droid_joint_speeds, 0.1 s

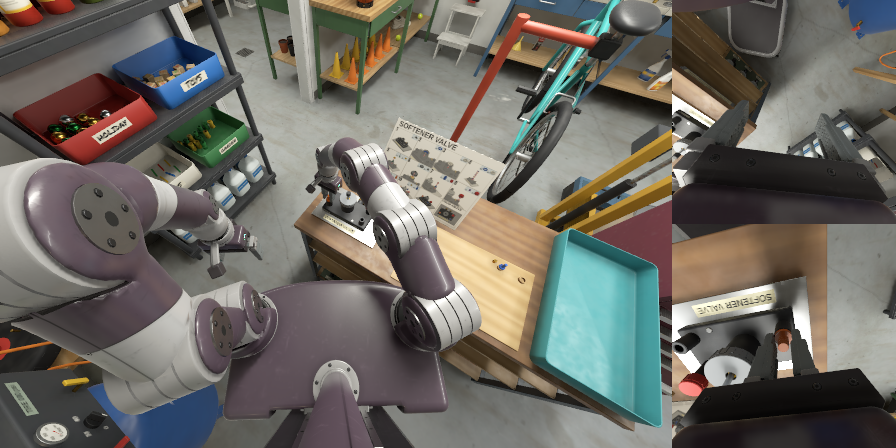R joints -22 69 9 56 0 46 56, 552 11 94, 0 0 -100, 57 82 0, 23. L joints 19 -19 31 137 0 31 -19, 236 248 280, 0 0 -100, 0 100 0, 94. Torso joints 847. Base. Camera 8 -1 855, 48 -2 -88, -3 -100 0

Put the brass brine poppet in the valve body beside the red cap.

[0.01, -0.20, 0.00, 0.12, 0.00, 0.07, -0.01, 0.76, 0.00, 0.00, 0.00, 0.00, 0.00, 0.00, 0.00, 0.00, 0.000, 0.000, 0.000, 0.00]
